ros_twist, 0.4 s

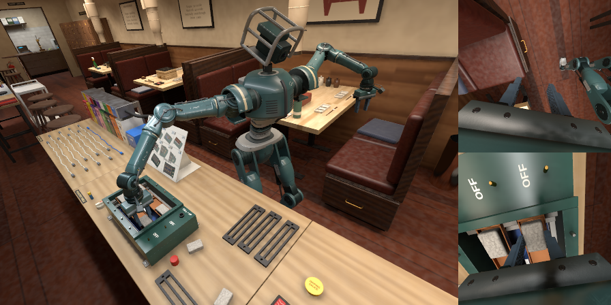R 138 -758 99, 0 0 -100, 26 -97 0, 39. L 222 536 240, -1 1 -100, -26 -97 0, 52. Base. Camera 914 -737 814, -74 40 -54, 52 85 -9

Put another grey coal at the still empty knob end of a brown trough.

right_twist: {linear: {x: 0.000, y: 0.000, z: -0.001}, angular: {x: 0.00, y: 0.00, z: 0.00}}
right_gripper: {position: 0.051}
left_twist: {linear: {x: 0.000, y: 0.000, z: 0.000}, angular: {x: 0.00, y: 0.00, z: 0.00}}
left_gripper: {position: 0.052}
cmd_vel: {linear: {x: 0.000, y: 0.000}, angular: {z: 0.000}}
